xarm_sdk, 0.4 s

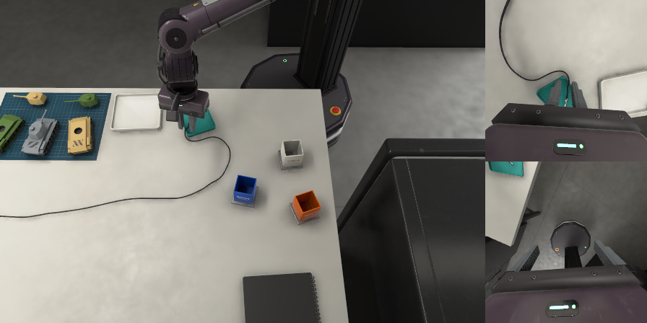R 375 28 262, 0 0 -100, 0 -100 0, 110. L 658 260 38, 6 0 -100, 66 -75 4, 20. Camera 859 803 845, -28 -40 -87, -82 57 0
right.set_servo_cartesian([375.2, 28.4, 261.6, 179.9, 0.1, 0.0])
right.set_gripper_position(850)
left.set_servo_cartesian([657.7, 260.1, 38.0, 177.7, -2.9, 41.2])
left.set_gripper_position(154)

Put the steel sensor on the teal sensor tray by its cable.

right.set_servo_cartesian([375.0, 28.3, 261.7, 179.9, 0.1, 0.0])
left.set_servo_cartesian([657.9, 259.8, 100.8, 177.6, -2.9, 41.2])
